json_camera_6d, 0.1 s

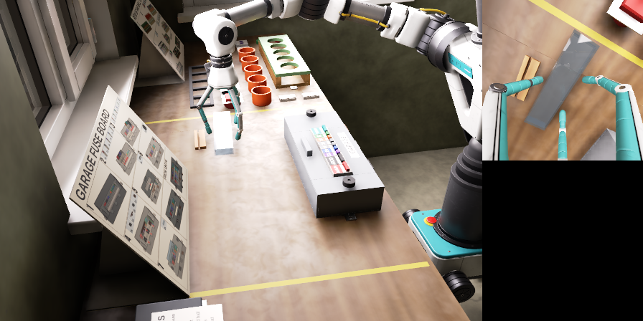R -40 -94 1301, 6 83 56, 100 -9 2, 94, tips 0 -53 200, 46 27 200, -46 27 200. Base. Camera 666, -6 -83 -56
{"arm": {"position": [-0.040, -0.094, 1.301], "rotation": [-0.064, -0.555, 0.830, 0.996, -0.086, 0.019], "gripper": 0.094, "thumb": [0.000, -0.053, 0.200], "index": [0.046, 0.027, 0.200], "middle": [-0.046, 0.027, 0.200]}, "base": [0.000, 0.000, 0.000]}

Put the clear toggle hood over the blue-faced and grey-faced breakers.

{"arm": {"position": [-0.040, -0.092, 1.302], "rotation": [-0.063, -0.554, 0.830, 0.996, -0.085, 0.019], "gripper": 0.094, "thumb": [0.000, -0.053, 0.200], "index": [0.046, 0.026, 0.200], "middle": [-0.046, 0.027, 0.200]}, "base": [0.000, 0.000, 0.000]}
